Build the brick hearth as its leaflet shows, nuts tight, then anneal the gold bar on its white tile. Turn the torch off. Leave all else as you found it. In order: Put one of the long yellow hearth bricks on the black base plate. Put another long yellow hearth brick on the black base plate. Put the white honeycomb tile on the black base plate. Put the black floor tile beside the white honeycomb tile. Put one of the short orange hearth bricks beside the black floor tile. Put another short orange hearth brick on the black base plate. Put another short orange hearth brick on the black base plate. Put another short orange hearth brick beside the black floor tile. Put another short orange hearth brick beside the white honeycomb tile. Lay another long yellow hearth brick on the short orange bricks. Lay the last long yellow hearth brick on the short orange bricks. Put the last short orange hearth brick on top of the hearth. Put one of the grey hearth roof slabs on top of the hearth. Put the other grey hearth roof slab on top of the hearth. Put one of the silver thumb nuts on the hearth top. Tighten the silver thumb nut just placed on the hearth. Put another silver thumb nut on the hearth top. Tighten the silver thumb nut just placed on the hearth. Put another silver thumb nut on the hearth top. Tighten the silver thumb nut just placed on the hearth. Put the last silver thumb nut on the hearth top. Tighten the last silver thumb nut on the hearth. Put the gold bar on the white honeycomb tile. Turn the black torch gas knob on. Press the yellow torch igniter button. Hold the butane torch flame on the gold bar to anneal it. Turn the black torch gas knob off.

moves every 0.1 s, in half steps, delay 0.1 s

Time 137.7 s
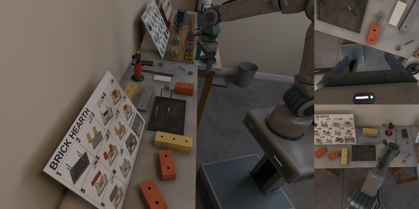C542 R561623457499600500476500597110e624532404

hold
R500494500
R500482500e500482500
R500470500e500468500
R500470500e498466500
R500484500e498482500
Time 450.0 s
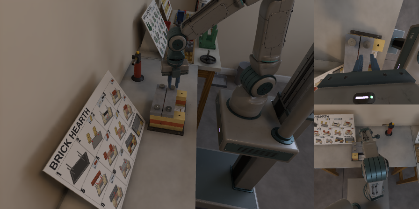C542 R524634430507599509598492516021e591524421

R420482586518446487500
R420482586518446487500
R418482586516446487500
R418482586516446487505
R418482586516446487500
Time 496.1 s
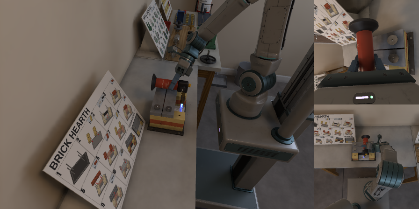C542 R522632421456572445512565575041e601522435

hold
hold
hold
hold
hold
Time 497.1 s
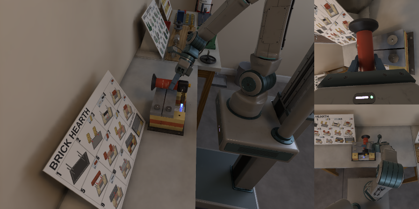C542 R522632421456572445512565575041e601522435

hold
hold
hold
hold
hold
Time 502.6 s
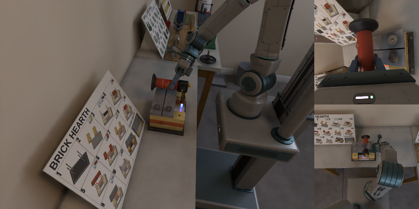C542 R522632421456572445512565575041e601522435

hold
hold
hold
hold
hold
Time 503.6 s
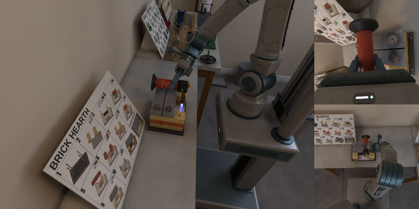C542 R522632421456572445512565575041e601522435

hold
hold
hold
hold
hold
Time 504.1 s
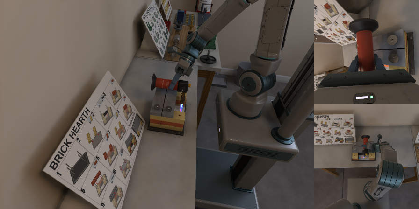C542 R522632421456572445512565575041e601522435

hold
hold
hold
hold
hold
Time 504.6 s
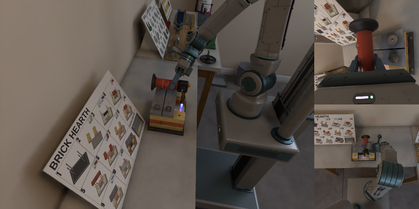C542 R522632421456572445512565575041e601522435

hold
hold
hold
hold
hold
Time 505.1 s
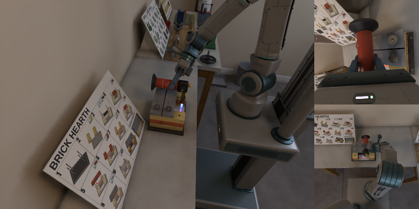C542 R522632421456572445512565575041e601522435

hold
hold
hold
hold
hold
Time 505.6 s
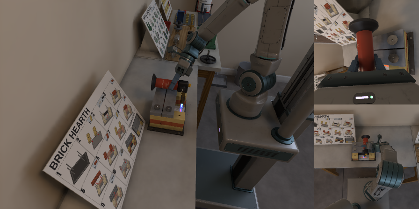C542 R522632421456572445512565575041e601522435

hold
hold
hold
hold
hold
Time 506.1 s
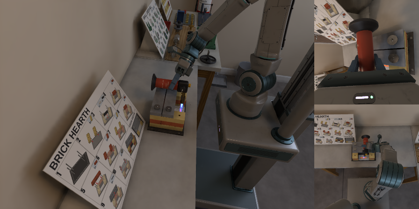C542 R522632421456572445512565575041e601522435

hold
hold
hold
hold
hold
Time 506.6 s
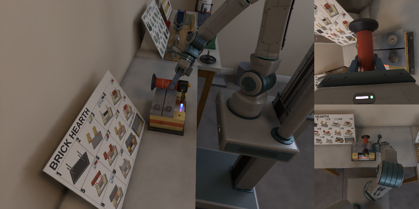C542 R522632421456572445512565575041e601522435

hold
hold
hold
hold
hold
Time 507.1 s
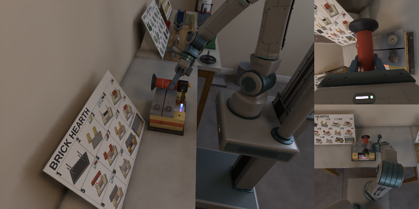C542 R522632421456572445512565575041e601522435

hold
hold
hold
hold
hold
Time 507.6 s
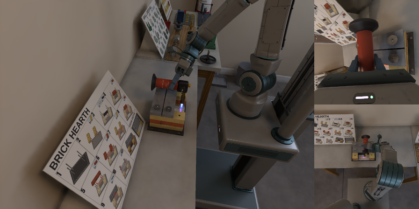C542 R522632421456572445512565575041e601522435

hold
hold
hold
hold
hold
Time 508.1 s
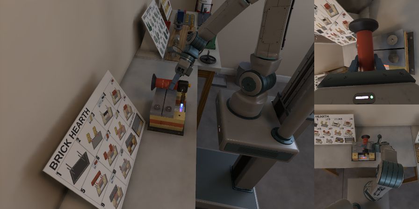C542 R522632421456572445512565575041e601522435

hold
hold
hold
hold
hold
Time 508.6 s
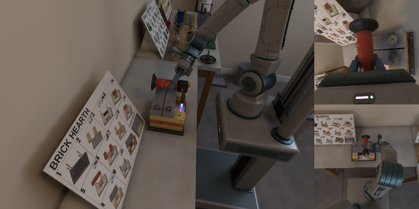C542 R522632421456572445512565575041e601522435

hold
hold
hold
hold
hold
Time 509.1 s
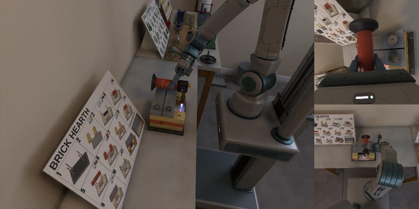C542 R522632421456572445512565575041e601522435

hold
hold
hold
hold
hold
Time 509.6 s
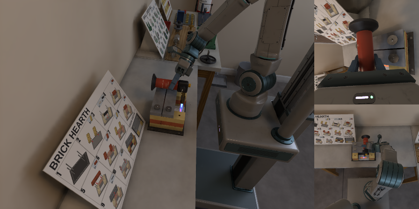C542 R522632421456572445512565575041e601522435

hold
hold
hold
hold
hold
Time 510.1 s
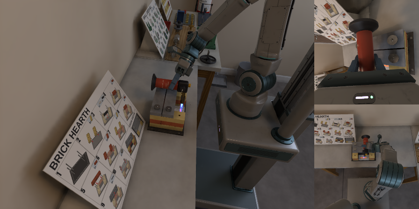C542 R522632421456572445512565575041e601522435

hold
hold
hold
hold
hold
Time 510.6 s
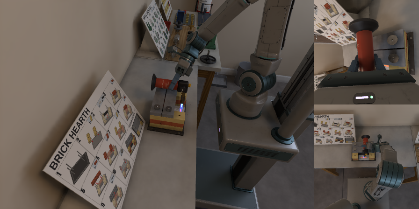C542 R522632421456572445512565575041e601522435

hold
hold
hold
hold
hold
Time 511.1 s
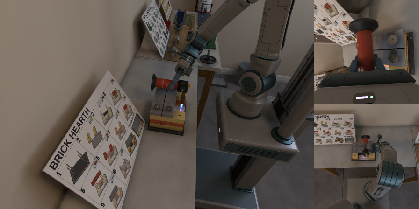C542 R522632421456572445512565575041e601522435

hold
hold
hold
hold
hold
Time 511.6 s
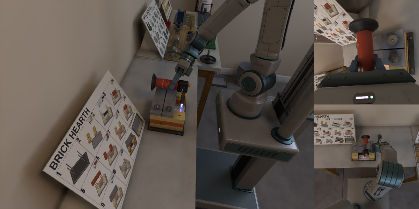C542 R522632421456572445512565575041e601522435

hold
hold
hold
hold
hold
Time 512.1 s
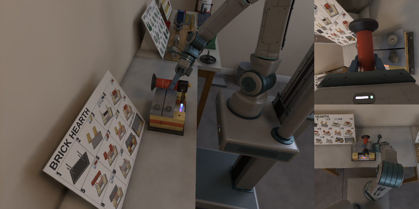C542 R522632421456572445512565575041e601522435

hold
hold
hold
hold
hold
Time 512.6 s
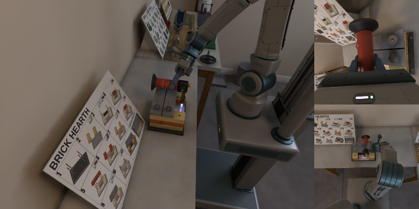C542 R522632421456572445512565575041e601522435

hold
hold
hold
hold
hold
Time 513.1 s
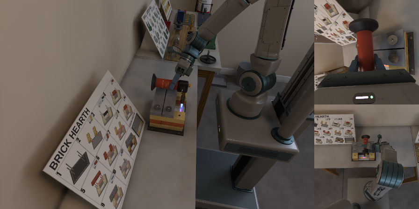C542 R522632421456572445512565575041e601522435

hold
hold
hold
hold
hold
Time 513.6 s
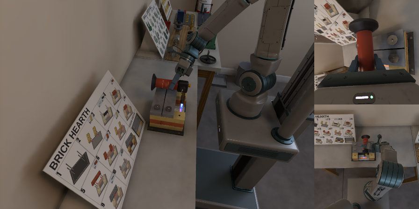C542 R522632421456572445512565575041e601522435

hold
hold
hold
hold
hold
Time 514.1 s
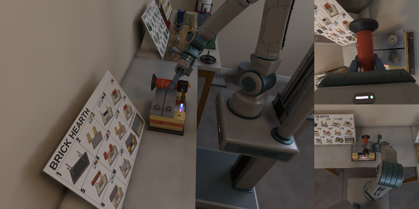C542 R522632421456572445512565575041e601522435

hold
hold
hold
hold
hold
